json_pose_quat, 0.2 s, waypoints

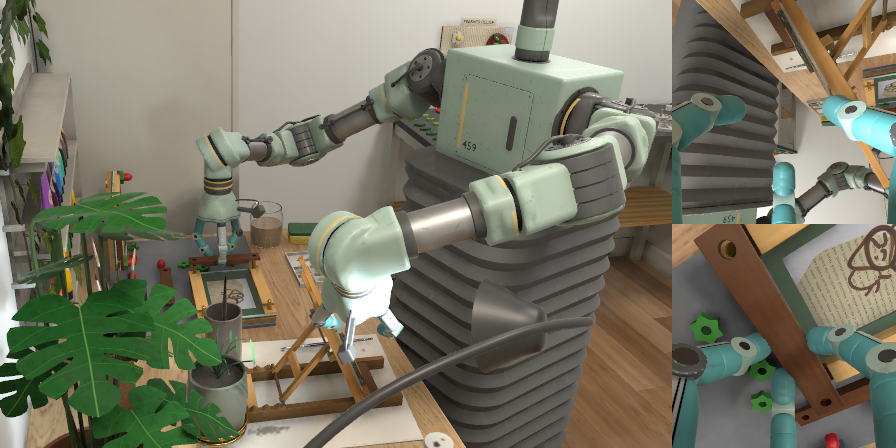R 456 -396 64, 2 4 -100, 98 19 2, 26, tips 0 -19 145, 23 13 147, -16 8 145. L 506 156 235, -49 -45 -75, 87 -35 -36, 61, tips 0 39 147, 33 -19 146, -33 -19 146. Base. Camera 1058 807 763, -55 -72 -42, -81 58 6
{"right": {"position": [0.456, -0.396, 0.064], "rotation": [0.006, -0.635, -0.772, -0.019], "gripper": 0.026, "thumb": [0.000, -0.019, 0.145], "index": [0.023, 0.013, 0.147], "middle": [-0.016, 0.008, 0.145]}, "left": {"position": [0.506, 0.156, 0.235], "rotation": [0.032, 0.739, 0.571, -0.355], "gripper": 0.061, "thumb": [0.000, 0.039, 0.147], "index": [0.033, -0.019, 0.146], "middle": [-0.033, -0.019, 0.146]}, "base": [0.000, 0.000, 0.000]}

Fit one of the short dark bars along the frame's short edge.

{"right": {"position": [0.456, -0.396, 0.059], "rotation": [0.009, -0.634, -0.773, -0.026], "gripper": 0.011, "thumb": [0.000, -0.016, 0.144], "index": [0.013, 0.006, 0.143], "middle": [-0.012, 0.010, 0.144]}, "left": {"middle": [-0.034, -0.020, 0.146]}}
